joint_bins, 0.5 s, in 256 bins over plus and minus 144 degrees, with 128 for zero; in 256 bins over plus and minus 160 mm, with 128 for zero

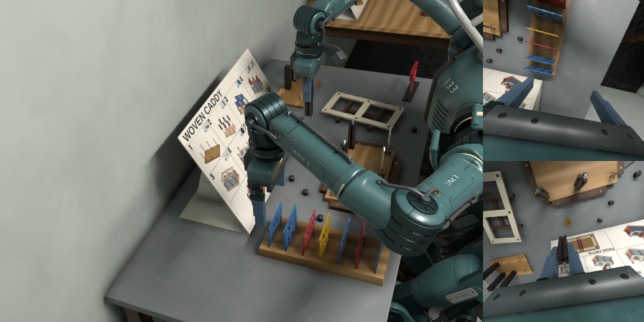R joints 123 15 -113 87 -57 81 -116, 461 -34 188, 0 0 -100, 3 100 0, 18. L joints 130 70 -113 98 105 -103 27, 418 399 215, 0 0 -100, 0 100 0, 110. Torso joints 279. Base. Camera 141 1118 954, 32 -70 -63, -93 -36 -8

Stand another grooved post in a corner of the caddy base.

130 116 133 127 131 127 139 0 128 128 128 128 128 128 128 255 128 128 128 128
